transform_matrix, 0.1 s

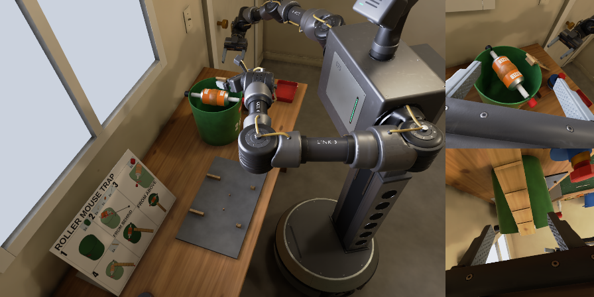R 370 -663 201, 38 83 -40, -91 42 1, 80. L 428 -275 399, 32 -83 -45, -93 -36 1, 110. Base. Camera 571 702 1158, -5 -65 -76, -98 16 -7
right matrix: -0.171 -0.909 0.380 0.370 -0.361 0.417 0.834 -0.663 -0.917 0.005 -0.399 0.201; gripper: 0.080
left matrix: 0.171 -0.932 0.319 0.428 -0.418 -0.362 -0.833 -0.275 0.892 0.009 -0.452 0.399; gripper: 0.110
base: 0.000 0.000 0.000

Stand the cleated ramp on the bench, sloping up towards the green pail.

done
